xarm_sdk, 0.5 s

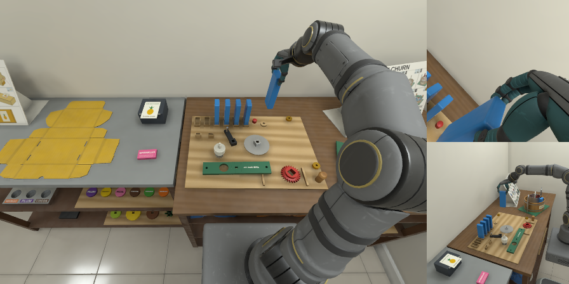R 566 -53 1186, 14 1 -99, 99 7 14, 43, tips 13 11 105, 20 66 105, 5 66 105. Base. Head 0 52. Camera 15 159 1542, 61 0 -79, 0 -100 0
arm.set_servo_cartesian([566.2, -53.1, 1186.0, 172.1, 0.1, 93.8])
arm.set_gripper_position(451)
arm.move_thumb(12.7, 10.9, 104.5)
arm.move_index(19.9, 66.3, 105.3)
arm.move_middle(5.3, 66.4, 105.2)
base.move(0.0, 0.0, 0.0)
head.move(0.0, 52.1)

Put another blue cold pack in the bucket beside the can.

arm.set_servo_cartesian([510.1, -175.7, 1185.7, 172.4, 0.0, 96.0])
arm.set_gripper_position(294)
arm.move_thumb(14.7, 33.4, 100.5)
arm.move_index(18.8, 54.3, 103.2)
arm.move_middle(5.0, 55.7, 102.8)
base.move(0.1, 0.1, 0.0)
head.move(-0.2, 52.0)
